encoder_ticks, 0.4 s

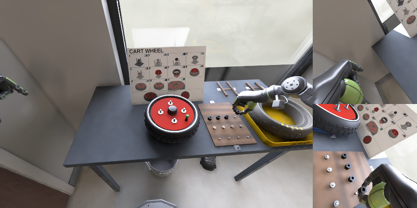R joints 68 77 -74 82 111 -56 -45, 489 -438 57, 0 0 -100, 75 66 0, 4, tips 15 34 124, 15 61 125, 7 45 62, -10 42 57, -22 41 51. L joints 109 90 -81 116 -94 82 -154, 401 410 252, -1 0 -100, -100 0 1, 72, tips 15 12 123, 15 -105 124, 6 -44 74, -10 -40 66, -21 -39 59. Torso joints 353. Base. Head -4 45. Camera 102 -6 524, 71 -5 -71, -7 -100 0
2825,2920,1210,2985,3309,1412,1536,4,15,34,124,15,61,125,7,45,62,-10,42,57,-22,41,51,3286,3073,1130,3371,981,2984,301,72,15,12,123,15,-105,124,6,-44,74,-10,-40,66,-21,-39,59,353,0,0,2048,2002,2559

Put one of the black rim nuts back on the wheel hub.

2921,2913,1270,3020,3266,1274,1629,0,16,43,121,17,52,122,6,45,62,-10,44,56,-22,42,50,3286,3073,1130,3370,981,2984,301,71,16,12,123,15,-105,124,6,-43,74,-10,-41,66,-21,-39,59,353,0,0,2048,2002,2559
